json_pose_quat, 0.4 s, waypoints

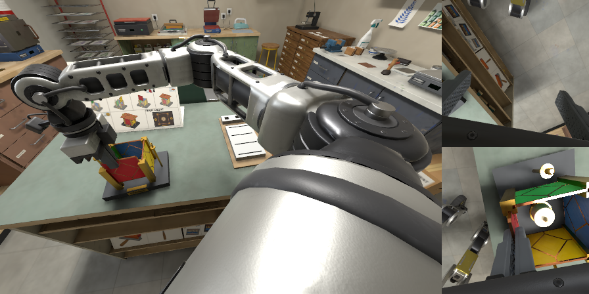R 468 -82 141, 0 0 -100, 80 -60 0, 2. L 237 148 300, 0 0 -100, 0 100 0, 110. Base. Head -53 47. Camera 88 -64 461, 41 -55 -73, -80 -60 0
{"right": {"position": [0.468, -0.082, 0.141], "rotation": [0.001, 0.895, 0.446, -0.001], "gripper": 0.002}, "left": {"position": [0.237, 0.148, 0.300], "rotation": [0.001, -0.001, 1.000, -0.001], "gripper": 0.110}, "base": [0.000, 0.000, 0.000], "head": [-0.924, 0.815]}

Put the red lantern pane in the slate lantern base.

{"right": {"position": [0.468, -0.082, 0.114], "gripper": 0.016}, "left": {"position": [0.237, 0.149, 0.300]}, "head": [-0.922, 0.814]}
